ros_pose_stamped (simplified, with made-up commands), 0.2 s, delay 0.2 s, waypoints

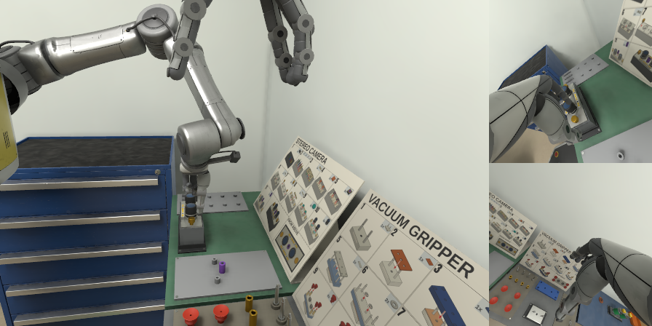R 570 -337 498, 0 0 -100, 100 0 0, 104, tips 9 -10 133, 25 112 135, 7 113 135, -11 113 131. L 549 74 137, 0 0 -100, 7 -100 0, 38, tips 13 -14 134, 17 -88 136, 7 -47 80, -11 -44 71. Base. Camera 516 -672 509, 19 93 -32, 98 -19 4
right_pose: {position: {x: 0.5699, y: -0.3369, z: 0.4980}, orientation: {x: -0.707, y: -0.707, z: 0.001, w: 0.001}}
right_gripper: {position: 0.1037}
right_thumb: {thumb_x: 0.0088, thumb_y: -0.0100, thumb_z: 0.1331}
right_index: {index_x: 0.0249, index_y: 0.1123, index_z: 0.1349}
right_middle: {middle_x: 0.0065, middle_y: 0.1127, middle_z: 0.1353}
right_ring: {ring_x: -0.0114, ring_y: 0.1131, ring_z: 0.1313}
left_pose: {position: {x: 0.5488, y: 0.0743, z: 0.1370}, orientation: {x: -0.999, y: -0.036, z: 0.001, w: 0.002}}
left_gripper: {position: 0.0377}
left_thumb: {thumb_x: 0.0126, thumb_y: -0.0138, thumb_z: 0.1339}
left_index: {index_x: 0.0166, index_y: -0.0883, index_z: 0.1357}
left_middle: {middle_x: 0.0067, middle_y: -0.0471, middle_z: 0.0803}
left_ring: {ring_x: -0.0108, ring_y: -0.0436, ring_z: 0.0709}
base: {forward: 0.0000, left: 0.0000, turn_left: 0.000}

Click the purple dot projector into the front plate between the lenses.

right_pose: {position: {x: 0.5696, y: -0.3366, z: 0.4982}, orientation: {x: -0.707, y: -0.707, z: 0.001, w: 0.000}}
left_pose: {position: {x: 0.5585, y: 0.0516, z: 0.1261}, orientation: {x: -0.995, y: -0.097, z: 0.003, w: -0.002}}
left_gripper: {position: 0.0244}
left_thumb: {thumb_x: 0.0146, thumb_y: -0.0228, thumb_z: 0.1339}
left_index: {index_x: 0.0166, index_y: -0.0773, index_z: 0.1357}
left_middle: {middle_x: 0.0064, middle_y: -0.0468, middle_z: 0.0798}
left_ring: {ring_x: -0.0108, ring_y: -0.0436, ring_z: 0.0710}
base: {forward: 0.0005, left: -0.0003, turn_left: 0.000}
